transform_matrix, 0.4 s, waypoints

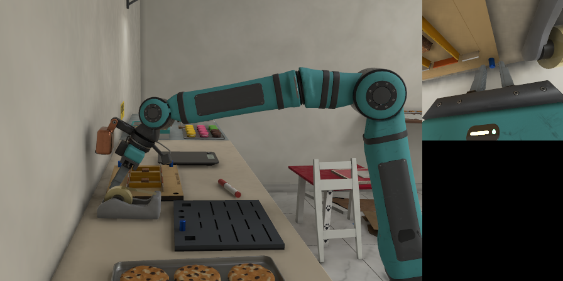R 744 -420 47, 48 -17 -86, 33 94 0, 27. Base. Camera 999 682 404, -43 -88 -20, -90 43 3
matrix: -0.814 0.331 0.478 0.744 0.285 0.944 -0.167 -0.420 -0.506 0.000 -0.863 0.047; gripper: 0.027
base: 0.000 0.000 0.000

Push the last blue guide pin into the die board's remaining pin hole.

matrix: -0.863 0.331 0.382 0.729 0.304 0.944 -0.133 -0.357 -0.404 0.001 -0.915 0.097
base: 0.000 -0.001 0.000
